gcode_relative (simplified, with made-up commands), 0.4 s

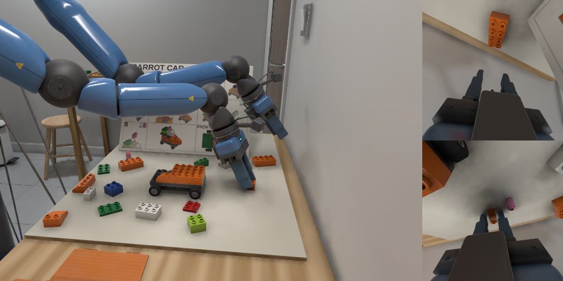R 702 62 31, 43 -5 -90, 13 99 0, 26. L 773 247 105, 59 13 -80, -35 93 -11, 42. Base. Camera 743 -614 396, -18 92 -36, 98 20 1

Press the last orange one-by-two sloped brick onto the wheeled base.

T1 G91 G1 X-0.5 Y0.1 Z-0.2 A0.0 B0.0 C0.0 S2.6
